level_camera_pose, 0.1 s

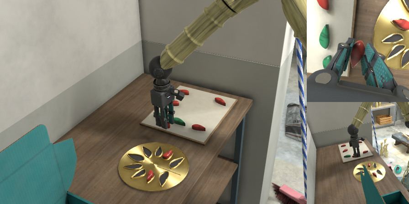R 0 817 1142, 3 100 -1, -65 1 -76, 28. Camera 896, -3 54 84, 100 6 0
R500704536503600499435501424028

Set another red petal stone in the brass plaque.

R489704522503600497440500420019
